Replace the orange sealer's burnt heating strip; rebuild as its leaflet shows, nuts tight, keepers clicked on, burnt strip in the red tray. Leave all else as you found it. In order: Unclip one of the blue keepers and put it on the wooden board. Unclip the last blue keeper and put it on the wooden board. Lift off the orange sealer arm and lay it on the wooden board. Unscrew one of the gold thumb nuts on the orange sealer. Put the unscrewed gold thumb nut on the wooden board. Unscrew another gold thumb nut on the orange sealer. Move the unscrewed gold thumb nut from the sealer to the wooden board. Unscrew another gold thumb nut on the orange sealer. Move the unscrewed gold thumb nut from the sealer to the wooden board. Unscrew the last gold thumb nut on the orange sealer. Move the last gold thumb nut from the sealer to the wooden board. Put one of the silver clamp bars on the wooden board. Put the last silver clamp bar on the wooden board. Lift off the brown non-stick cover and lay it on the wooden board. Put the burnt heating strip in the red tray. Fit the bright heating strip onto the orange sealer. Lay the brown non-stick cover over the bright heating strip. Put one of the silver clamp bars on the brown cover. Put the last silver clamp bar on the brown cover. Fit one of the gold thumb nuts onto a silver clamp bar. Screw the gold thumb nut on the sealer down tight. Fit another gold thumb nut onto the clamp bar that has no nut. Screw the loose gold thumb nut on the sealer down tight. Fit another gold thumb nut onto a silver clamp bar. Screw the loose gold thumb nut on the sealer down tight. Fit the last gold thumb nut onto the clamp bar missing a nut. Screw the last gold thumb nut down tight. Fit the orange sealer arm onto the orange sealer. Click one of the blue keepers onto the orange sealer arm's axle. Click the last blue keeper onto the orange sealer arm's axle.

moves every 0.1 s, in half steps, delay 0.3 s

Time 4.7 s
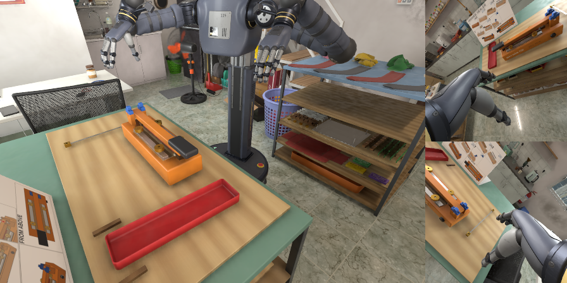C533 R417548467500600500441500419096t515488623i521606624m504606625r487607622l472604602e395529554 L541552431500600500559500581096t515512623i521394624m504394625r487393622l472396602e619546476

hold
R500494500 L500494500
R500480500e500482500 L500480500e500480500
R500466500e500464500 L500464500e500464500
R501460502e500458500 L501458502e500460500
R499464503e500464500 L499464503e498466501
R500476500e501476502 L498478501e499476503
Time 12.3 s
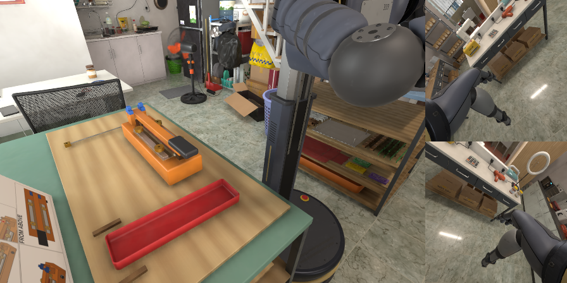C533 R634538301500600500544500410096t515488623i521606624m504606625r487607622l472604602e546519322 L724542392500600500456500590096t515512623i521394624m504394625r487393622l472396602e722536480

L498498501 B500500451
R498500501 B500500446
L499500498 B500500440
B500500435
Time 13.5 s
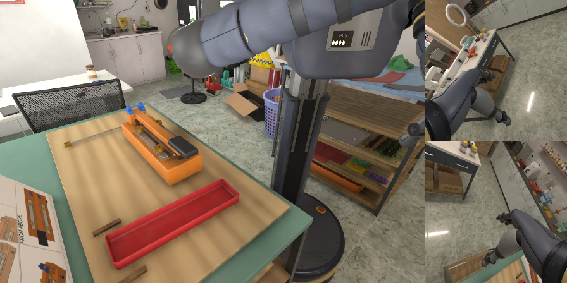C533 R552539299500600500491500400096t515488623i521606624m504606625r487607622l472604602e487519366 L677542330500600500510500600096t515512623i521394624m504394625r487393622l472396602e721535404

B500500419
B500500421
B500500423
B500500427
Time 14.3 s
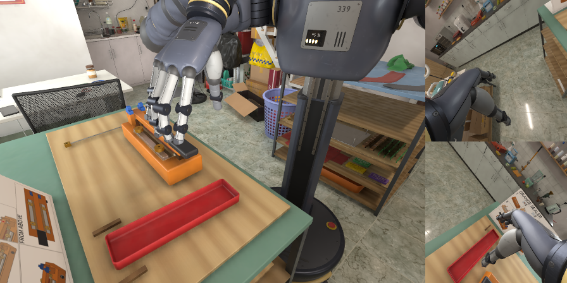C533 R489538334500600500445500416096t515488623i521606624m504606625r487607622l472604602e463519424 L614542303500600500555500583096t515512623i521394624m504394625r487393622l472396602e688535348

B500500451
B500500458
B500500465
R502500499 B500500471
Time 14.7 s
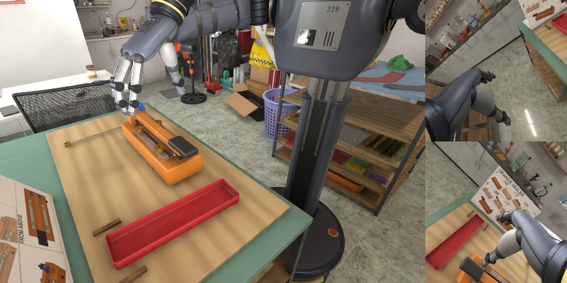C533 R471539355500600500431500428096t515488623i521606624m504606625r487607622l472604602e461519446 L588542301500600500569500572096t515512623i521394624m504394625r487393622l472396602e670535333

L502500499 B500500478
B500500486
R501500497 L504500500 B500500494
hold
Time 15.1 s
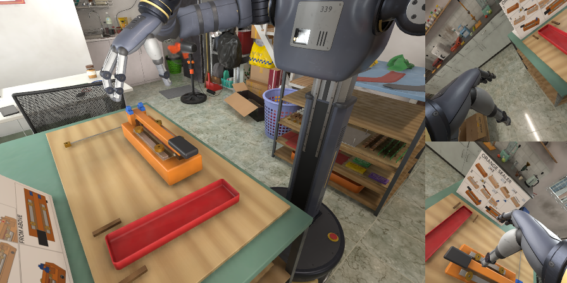C533 R462539368500600500424500435096t515488623i521606624m504606625r487607622l472604602e462519458 L573542302500600500576500564096t515512623i521394624m504394625r487393622l472396602e659536326

R502498499
hold
hold
hold
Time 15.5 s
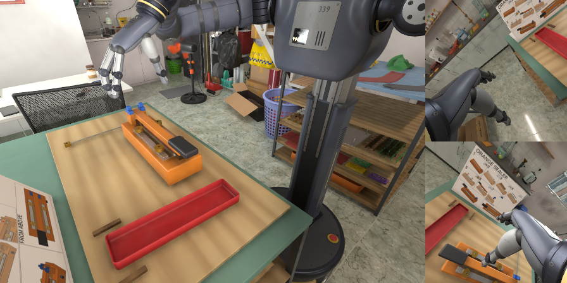C533 R461539370500600500422500437096t515488623i521606624m504606625r487607622l472604602e462519459 L571542303500600500578500563096t515512623i521394624m504394625r487393622l472396602e658536326

hold
R504500498498500496500
R510502497495502491500e498498505
R514504497492502486500e498494508
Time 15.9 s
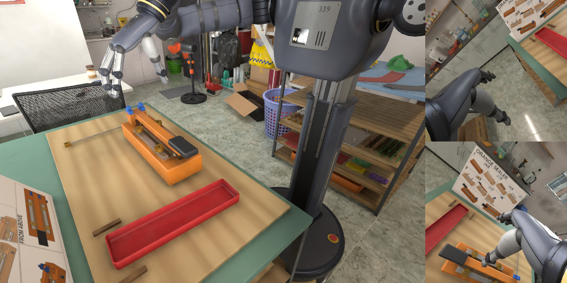C533 R461538370500600500423500437096t515488623i521606624m504606625r487607622l472604602e462519459 L571542303500600500578500563096t515512623i521394624m504394625r487393622l472396602e658536326

R518504495489502483500e498500513
R524504494488504477500e497498515
R530504493486506469500e496494518
R536500492483508464500e495492521
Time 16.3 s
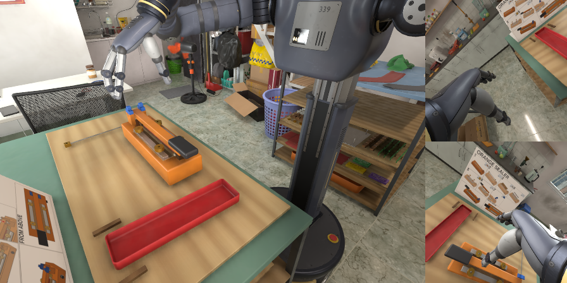C533 R464539369508600495422503437096t515488623i521606624m504606625r487607622l472604602e462519461 L571542302500600500578500563096t515512623i521394624m504394625r487393622l472396602e658536326

R541496492480510459500e495496525
R545490494481514451500e496496530
R549484494481516444500e496494527
R550476496480520438500e497494531
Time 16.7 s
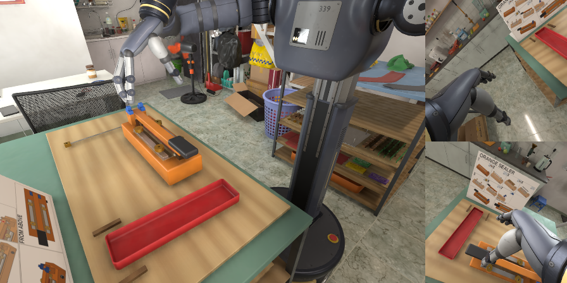C533 R472539366531594483421515440096t515488623i521606624m504606625r487607622l472604602e461518465 L571542303500600500578500563096t515512623i521394624m504394625r487393622l472396602e658536326

R548466497481524431500e497492536
R545454499484528424500e498492538
R537444501488530418500e499492539
R526436502490534410500e500492541
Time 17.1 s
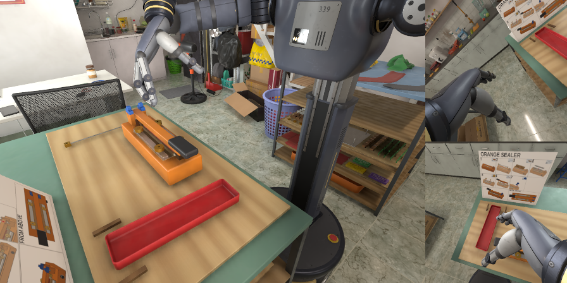C533 R484534364563568463426541447096t515488623i521606624m504606625r487607622l472604602e460516473 L571542303500600500578500563096t515512623i521394624m504394625r487393622l472396602e658536326

R514428504492536405500e501492547
R498424505495538398500e502492546
R479420507498540394500e504492546
R460422510499542389500e506492545
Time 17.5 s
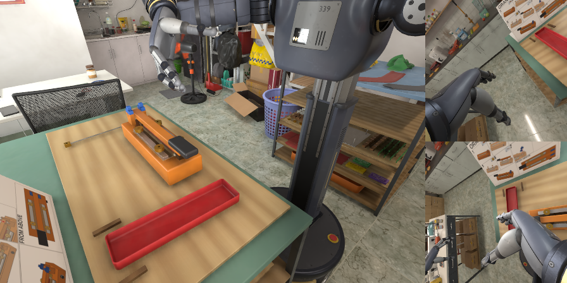C533 R492519363579515440453578458096t515488623i521606624m504606625r487607622l472604602e460514482 L571542303500600500578500563096t515512623i521394624m504394625r487393622l472396602e658536326

R442430515502540385500e507492551
R424442519504540382500e509494550
R409454524502540378500e511492549
R399470532501540376500e512492548
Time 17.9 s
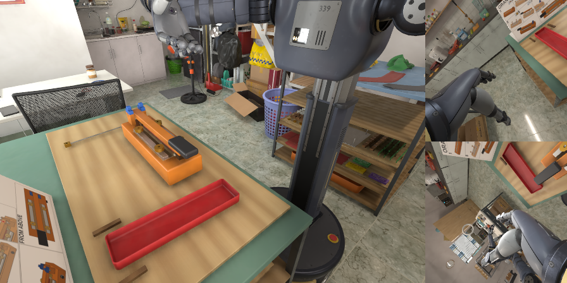C533 R485500364544459420515591462096t515488623i521606624m504606625r487607622l472604602e461512492 L571542303500600500578500563096t515512623i521394624m504394625r487393622l472396602e658536326

R394488539501540376500
R393506546500540377500
R395528554496540379500
R403542559494542380500
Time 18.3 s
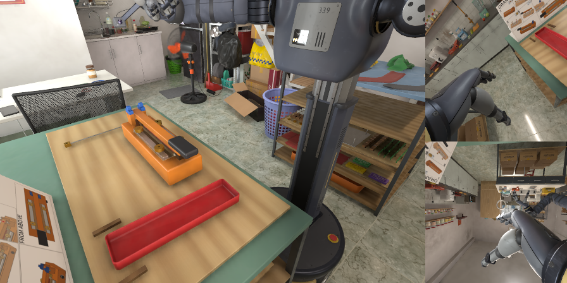C533 R461491370471454416571548449096t515488623i521606624m504606625r487607622l472604602e464510503 L571542303500600500578500563096t515512623i521394624m504394625r487393622l472396602e658536325

R413556565492542384500
R427566571490544389500
R442576574490544394500e520494541
R459578575489544399500e520490537
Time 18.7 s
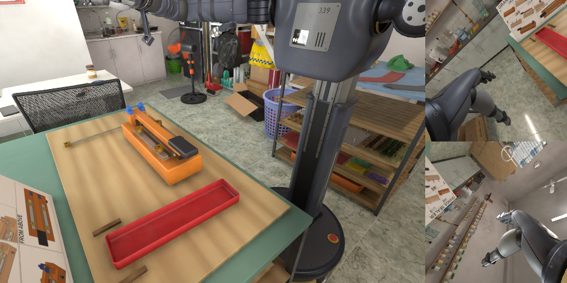C533 R437500383424504435563477426096t515488623i521606624m504606625r487607622l472604602e468509512 L571542303500600500578500563096t515512623i521394624m504394625r487393622l472396602e658536325

R472578574491546407500
R483580573497546420500
R490574569504542432500
R499570566512538441500
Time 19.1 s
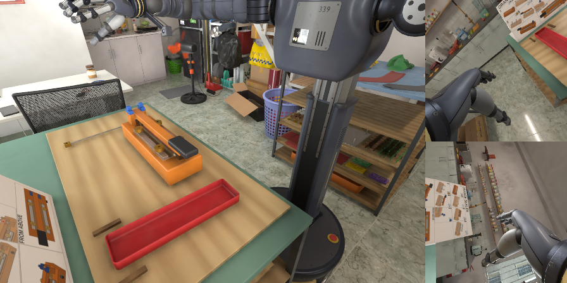C533 R425519401433561457500442418096t515488623i521606624m504606625r487607622l472604602e473508521 L571542303500600500578500563096t515512623i521394624m504394625r487393622l472396602e658536326

R509566563516532450500
R515560558516528457500
R521552552516524462500
R525542546515520465500
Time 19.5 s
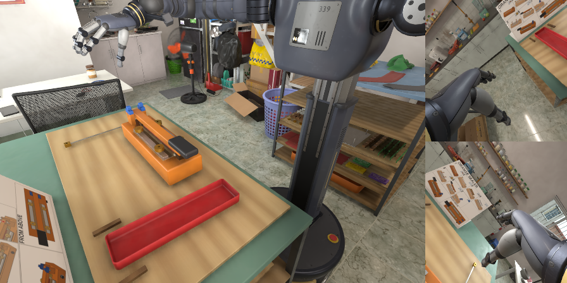C533 R425537417461590478448459425096t515488623i521606624m504606625r487607622l472604602e476508525 L571542303500600500578500563096t515512623i521394624m504394625r487393622l472396602e658536326

R524534540513516470500
R521526534512514475500e505492504 Le500502500
R519520526510510481500
R514512517507506487500
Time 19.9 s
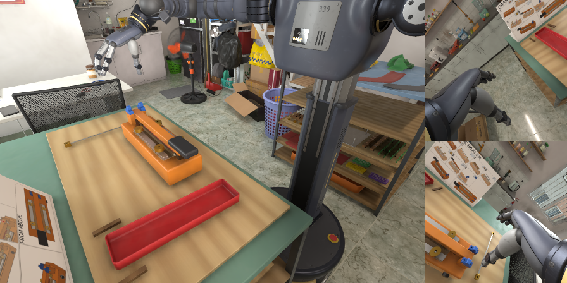C533 R431548429486599493428485433096t515488623i521606624m504606625r487607622l472604602e477508527 L571542303500600500578500563096t515512623i521394624m504394625r487393622l472396602e658536326

R510508510504504491500
R505504504
hold
hold
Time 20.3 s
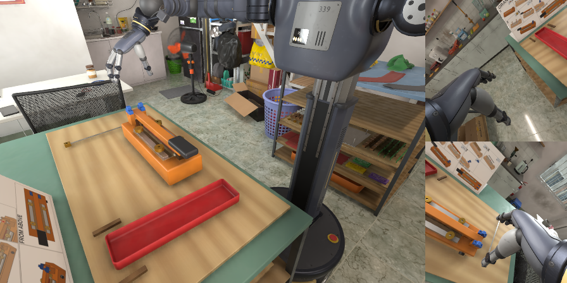C533 R435552434499600500422499437096t515488623i521606624m504606625r487607622l472604602e478507528 L571542303500600500578500563096t515512623i521394624m504394625r487393622l472396602e658536326

hold
Rm500497500
Ri498500500m500480498r500487501l500497502
Ri496500500m500453483r500460494l502476507
Ri495500500m502445459r502440468l506444494
Rm503462455r503451451l507440465
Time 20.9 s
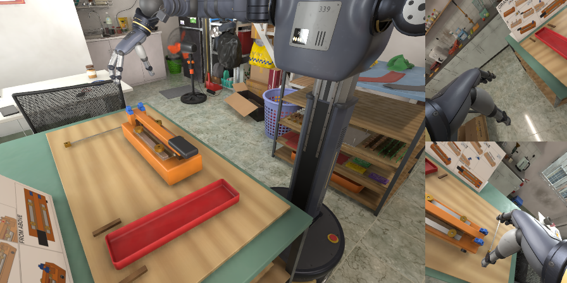C533 R436553434500600500422500438096t515488623i521606624m504604625r487606622l472604602e478507527 L571542303500600500578500563096t515512623i521394624m504394625r487393622l472396602e658536326

Ri498500500m502486469r503477455l504464454
Rl501493468
Rm500500496r500500492l500501487
Rt500501500i500498500r500501497l501501495
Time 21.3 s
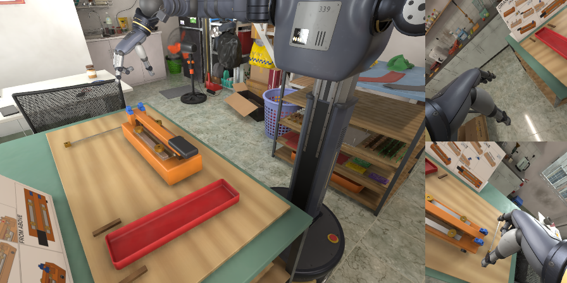C533 R436553434500600500422500438071t515488623i516604624m506544582r490541582l479540583e478507527 L571542303500600500578500563096t515512623i521394624m504394625r487393622l472396602e658536326

R500504500t500510501i500490501 L496500500504500503500
R500510500t500514501i500487501r500500499 L488500499511502503500
R500526500t500515501i500485501 L465504498528508510500
R500546500t500513500i500486500 L440510494549512519500
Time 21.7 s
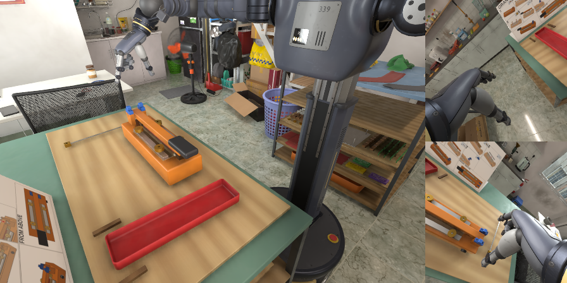C533 R436553434500600500422500438069t515489623i515603624m506544574r490540567l479539561e478507527 L571542303500600500578500563096t515512623i521394624m504394625r487393622l472396602e658537326

R500558500t500513500i500487500 L418514492566514526500e444512471
R500558500t500513500i500488500 L404516491577516529500e406550473
R500544500t500512500i500488500 L403516493577516529500
R500526500t500510500i500488500 L412516497569516526500
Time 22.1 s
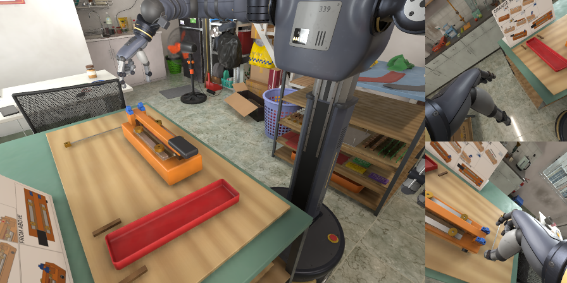C533 R436560435500600500422500438041t515507624i515584625m506544574r490540566l479539560e478509527 L561543303491596528582491557096t515512623i521394624m504394625r487393622l472396602e651535321

R500510500t500509500i500495500 L437512502547510520500
R499502503t500504500i500496500 L465506503527506513500
R501498502t500503500 L488502502512502505500
hold
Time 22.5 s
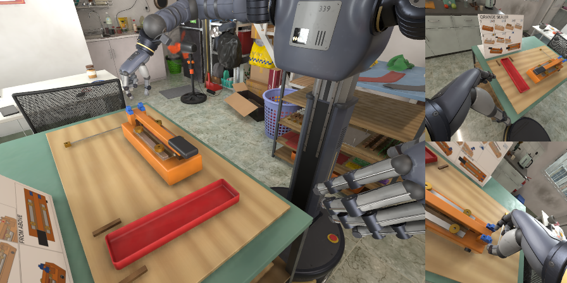C533 R436568434500600500422500438019t515522624i516569625m506544574r490540566l479539560e477510527 L541546304482564575591482538096t515512623i521394624m504394625r487393622l472396602e629547318

Rt501511497i501489497m500500498r500500498l500500498
R500500500t500502500i500499500m499500500r499500500l500500499
Rt500508498i500492498m500500499r500500499l500500499
Rt499496501i499505501m500500501r500500501l500500501
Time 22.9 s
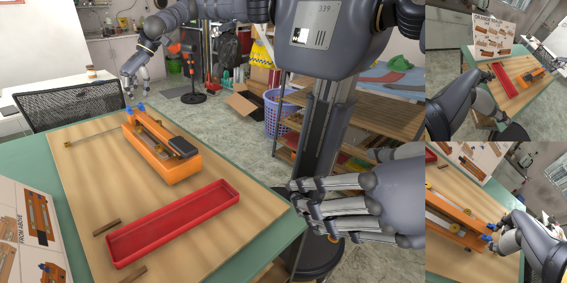C533 R436568435500600500422500438014t515526624i516567625m506544574r490540566l479539560e477510527 L538546304481557580592482535096t515512623i521394624m504394625r487393622l472396602e627549319

Ri499504501
hold
hold
R500504500
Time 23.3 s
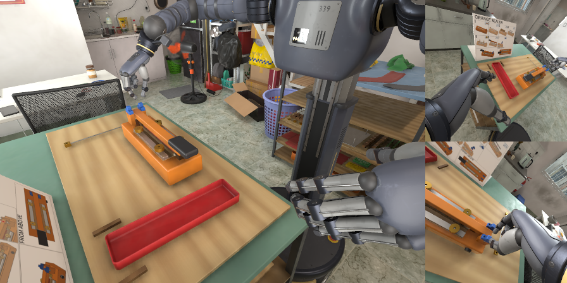C533 R436568435500600500422500438007t515531623i516563624m506544574r490540565l479539559e477510527 L538546304481557580592482535096t515512623i521394624m504394625r487393622l472396602e627549319

R500508500
R501516502
R501522502
R501526502
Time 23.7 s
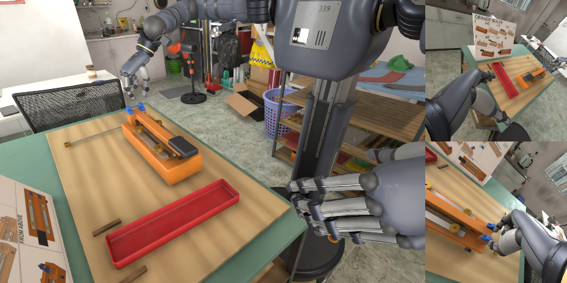C533 R436569435500600500422500438012t515527624i515566625m506544574r490540566l479539560e477510527 L538546304481557580592482535096t515512623i521394624m504394625r487393622l472396602e627549319

R500524500
R500518500
R500512500
hold
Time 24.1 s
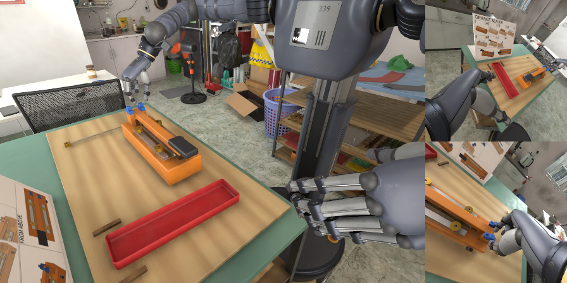C533 R436574435500600500422500438012t515527624i515566625m506544574r490540566l479539560e477511526 L538546304481557580592482535096t515512623i521394624m504394625r487393622l472396602e627549319

hold
hold
Rt500505500i500495500
hold
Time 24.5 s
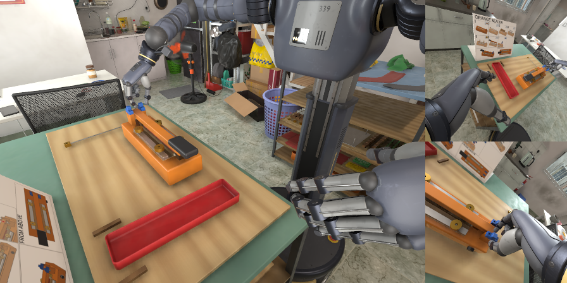C533 R436576435500600500422500438012t515527624i515566625m506544574r490540566l479539560e477511526 L538546304481557580592482535096t515512623i521394624m504394625r487393622l472396602e627549319

Rt500505500i500495500
Rt500504500i501495500
Rt500504500i500498500
Rt500504500i500500499
R501500502t500505498i501492497
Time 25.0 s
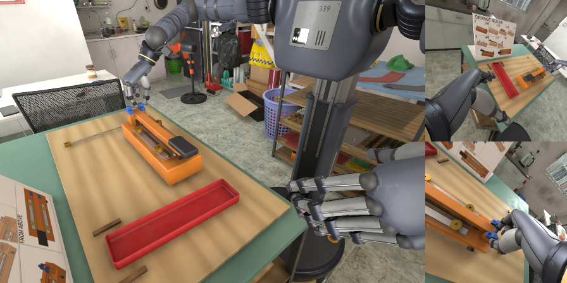C533 R436576435500600500422500438004t515533624i515561626m506544574r490540566l479539560e477511526 L538546304481557580592482535096t515512623i521394624m504394625r487393622l472396602e627549319

Rt502518493i504478492m500500497r500501498l500500498
Rt504529486i507467484r500500497l501500497
Rt504532484i507465481m500500497r500500497
R503496501t504532484m500500497r500500497l501501497
R501492502m500500497r500500497
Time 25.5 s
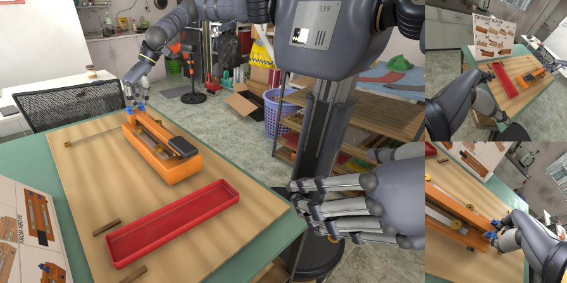C533 R435576435500600500422500438000t515536624i516558625m506544572r490541564l479539558e477511526 L538546304481557580592482535096t515512623i521394624m504394625r487393622l472396602e627549319

R500482500m500500497r500500497l500500498
R500468500m500500497r500500497l500500498
R503464501
R502462499m500500497r500501497l500501498
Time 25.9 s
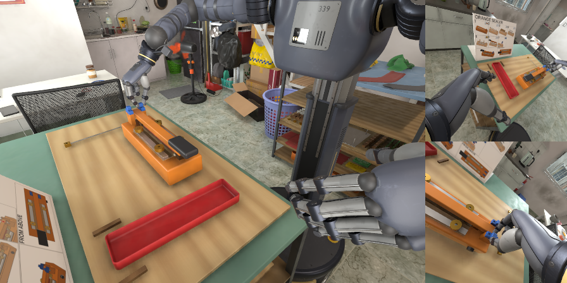C533 R435575435500600500422500438000t515536624i516558625m506544569r490540561l479540555e477511527 L538546304481557580592482535096t515512623i521394624m504394625r487393622l472396602e627549319

R500466500
R498476501m500500497l500501498
R500486500r499501499
hold
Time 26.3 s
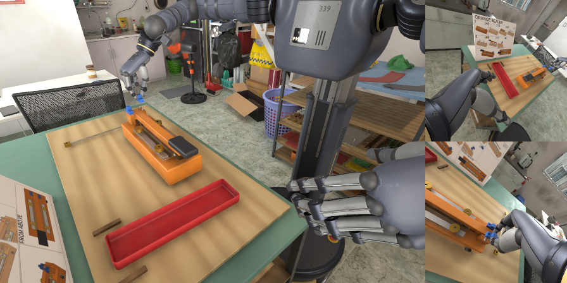C533 R436567435500600500422500438000t515536624i516558625m506544565r490541557l479541552e478510527 L538546304481557580592482535096t515512623i521394624m504394625r487393622l472396602e627549319

hold
R500500500m500501499r500502499
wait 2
R494500501t503526488i506471486l500501500
R484502500t502521491i504476489
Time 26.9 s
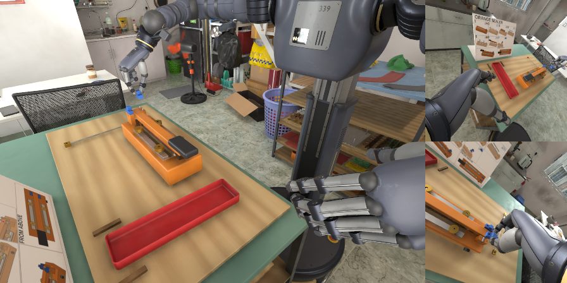C533 R436565435500600500422500438001t515536624i516558625m507545563r490543556l478541551e478509528 L538546304481557580592482535096t515512623i521394624m504394625r487393622l472396602e627549319

R463506499t502518493i504479491
R439510501t502516494i503481493
R420516503t503514495i500483493
R415528503498498501500t504512496i498484494e480504472
R434556504t505512496i500485494e483510473
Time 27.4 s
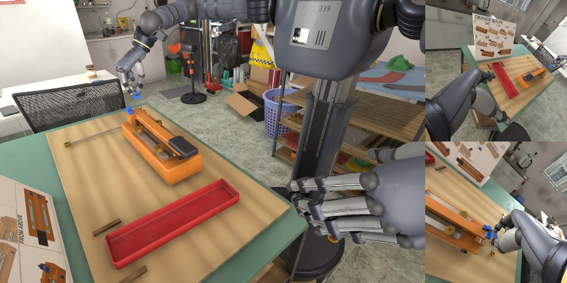C533 R430566435500600500422500438001t514536623i520558626m506545563r490543556l478542551e476510525 L538546304481557580592482535096t515512623i521394624m504394625r487393622l472396602e627549319

R458582502i502486495e483514473
R479598502t503512496i502487495e487522475
R488594499 L500498500
R494582501t501511497i501488496
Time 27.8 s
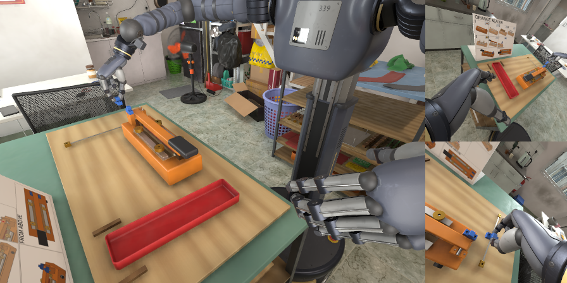C533 R414575435501600500423500437002t515535624i516558625m507545562r490543556l478542551e472512519 L538546304481557580592482535096t515512623i521394624m504394625r487393622l472396602e627549319

R496564502
R498546501
R500530500i502488496
R500516500
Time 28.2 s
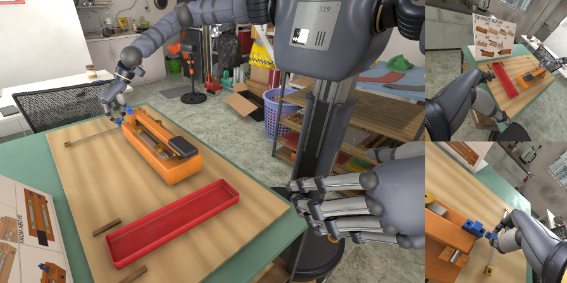C533 R411595435500600500423500437002t516534624i516558625m507545562r490543556l478542551e470518514 L538546304481557580592482535096t515512623i521394624m504394625r487393622l472396602e627549319

R500510500
hold
hold
hold
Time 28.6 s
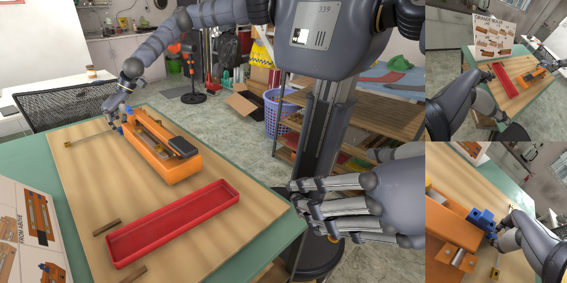C533 R411601435500600499423500437002t516534624i516558626m507545562r490543556l478542551e469519513 L538546304481557580592482535096t515512623i521394624m504394625r487393622l472396602e627549319

hold
hold
R501500502
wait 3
Rt501506498i501494498
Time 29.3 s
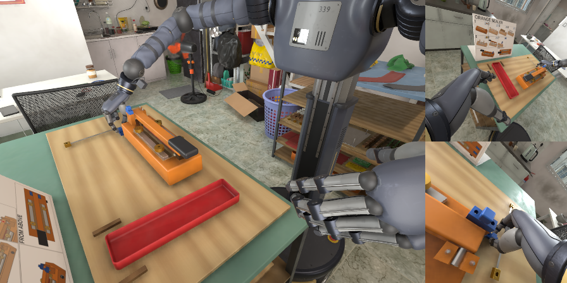C533 R411601436500600499422500437002t516534624i516558626m507545562r490543556l478542551e469519513 L538546304481557580592482535096t515512623i521394624m504394625r487393622l472396602e627549319

Rt501500500i500499500
Rt500498500i500501500
Rt500497500i500503500
Rt500497500i500504500
Rt500495500i499506500m500500502r500499502l500499501
Rm500497504r500498505l501498505
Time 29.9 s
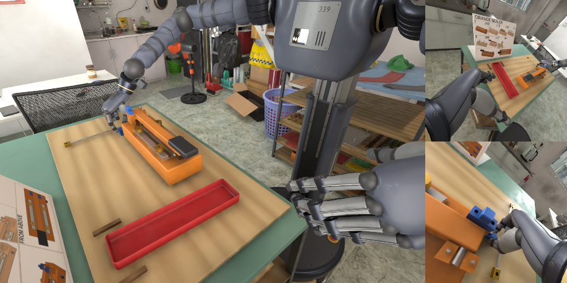C533 R411601436500600499422500437006t516532624i516560626m507545562r490543556l478542551e469519513 L538546304481557580592482535096t515512623i521394624m504394625r487393622l472396602e627549319

R500498500t500498500m500499505r500499504l500499503
Rm500499508r500497504l501498505
Rr500498504l501499504
Rm500500505
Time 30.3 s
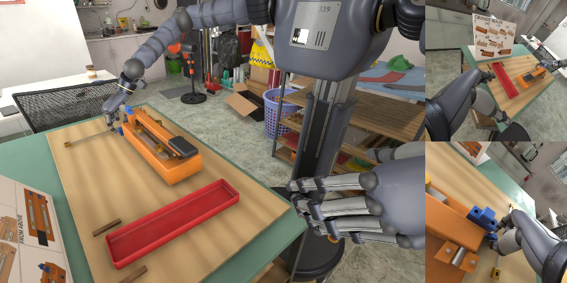C533 R411601436500600499422500437012t515527624i515566626m507543566r490542560l478541555e469519513 L538546304481557580592482535096t515512623i521394624m504394625r487393622l472396602e627549319

Rr500500502
R500496500m500500502r500500502l500500501
R500490500
R503474501
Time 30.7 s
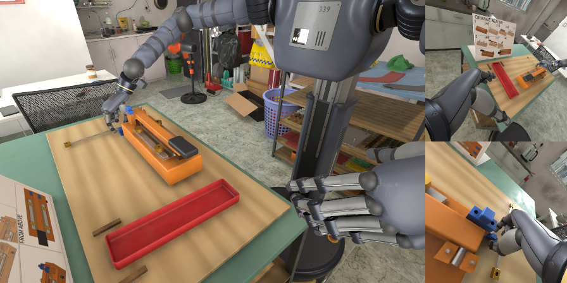C533 R411601436500600499422500437012t515527624i515566626m507543573r490540564l479539558e469519513 L538546304481557580592482535096t515512623i521394624m504394625r487393622l472396602e627549319

R506452499r500501501
R509430495
R517414493
R526406488
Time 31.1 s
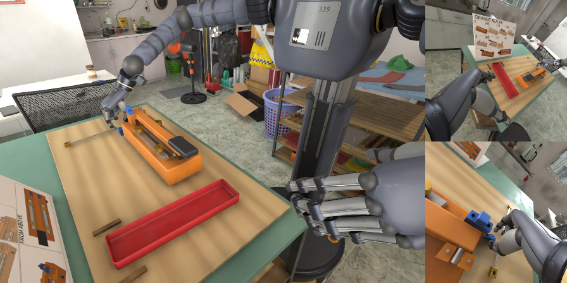C533 R411595436500600499422499437012t515527624i515566626m507543574r490540565l479539559e470517515 L538546304481557580592482535096t515512623i521394624m504394625r487393622l472396602e627549319

R534408484
R544426481502500499500e503474510
R556456474e502484504
R551478477e500496500
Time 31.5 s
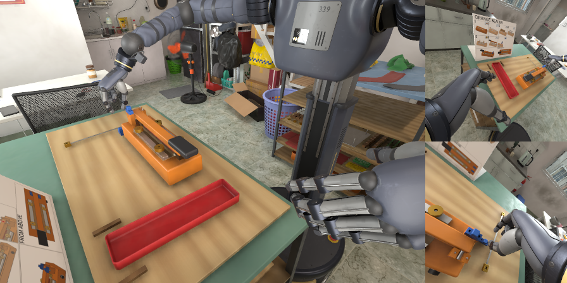C533 R417575433500600499422499437012t515527624i515566626m507543574r490541566l479539559e472512519 L538546304481557580592482535096t515512623i521394624m504394625r487393622l472396602e627549319

R531492486500502500500
R514498492
hold
hold
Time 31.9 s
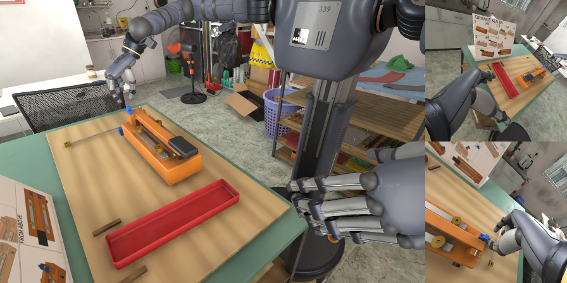C533 R426568429499600500422499438012t516527624i515566626m507543574r490541566l479539559e472510520 L538546304481557580592482535096t515512623i521394624m504394625r487393622l472396602e627549319

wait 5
R500502500
R500508500
R500518500502500499500
R500524500
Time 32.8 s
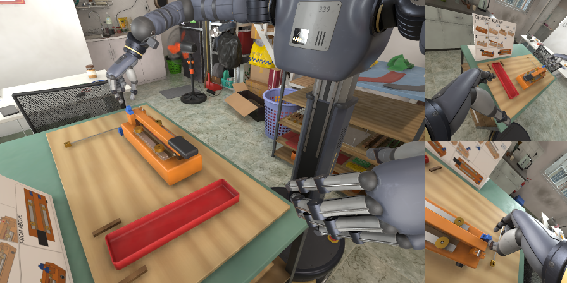C533 R427569428499600500422499438012t516527624i515566626m507543574r490541566l479539559e472510520 L538546304481557580592482535096t515512623i521394624m504394625r487393622l472396602e627549319

R500526500
R500524500
R500516500
R500510500
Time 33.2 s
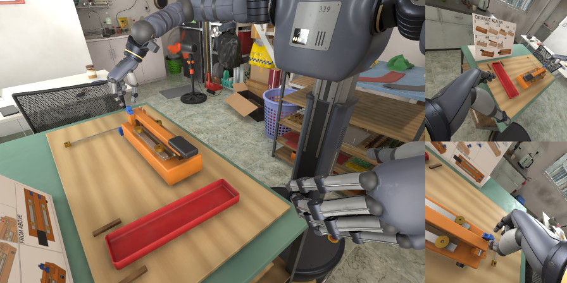C533 R427573428500600501422500438012t516527624i515566626m507543574r490541566l479539559e472512519 L538546304481557580592482535096t515512623i521394624m504394625r487393622l472396602e627549319

hold
hold
hold
Rt500505500i501494500
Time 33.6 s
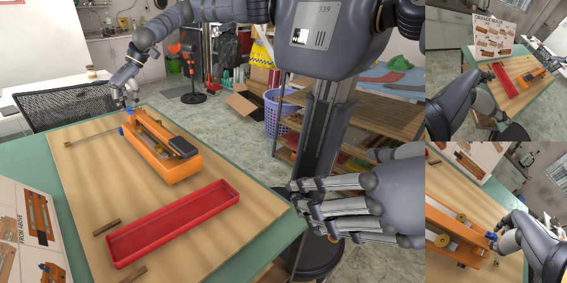C533 R427576428500600501422500438012t516527624i515566626m507543574r490541566l479539559e472512519 L538546304481557580592482535096t515512623i521394624m504394625r487393622l472396602e627549319

hold
Ri501493500
Rt499504500i500493500
Ri500498499
Rt500504500i500499499
